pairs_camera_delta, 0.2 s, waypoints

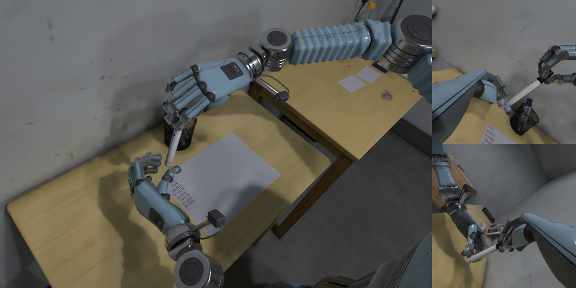R -64 -49 567, -62 56 55, -53 22 -82, 4, tips 15 83 125, 25 103 128, 6 103 128, -11 96 122, -28 99 106. L -111 50 621, 31 -48 82, 91 41 -10, 30, tips 16 -66 127, 25 -113 128, 7 -112 127, -11 -113 123, -27 -115 106. Camera 665, 18 -62 -76

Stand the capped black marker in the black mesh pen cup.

R: position x=+5 y=-19 z=-5 rotation rx=+0.9 ry=+1.9 rz=+1.9 grip=-4 thumb thumb_x=+2 thumb_y=+14 thumb_z=-7 index index_x=-2 index_y=-14 index_z=-4 middle middle_x=+0 middle_y=-8 middle_z=-2 ring ring_x=+0 ring_y=+0 ring_z=+0 little little_x=+0 little_y=+0 little_z=+0 | L: position x=-9 y=+17 z=-15 grip=-1 thumb thumb_x=+0 thumb_y=+0 thumb_z=+0 index index_x=+0 index_y=-1 index_z=+0 middle middle_x=+0 middle_y=+0 middle_z=+0 ring ring_x=+0 ring_y=+0 ring_z=+0 little little_x=+0 little_y=+0 little_z=+1
